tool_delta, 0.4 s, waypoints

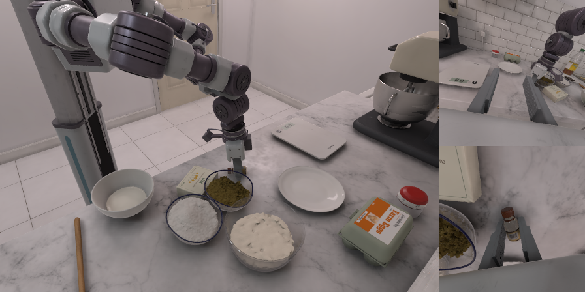R 64 537 610, 14 99 0, 5 -1 100, 25. L 54 392 851, 60 0 -80, -80 0 -60, 47. Camera 542, 1 58 81, 100 -1 0

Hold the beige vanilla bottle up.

R490516459500500477497 L500500500500500500500
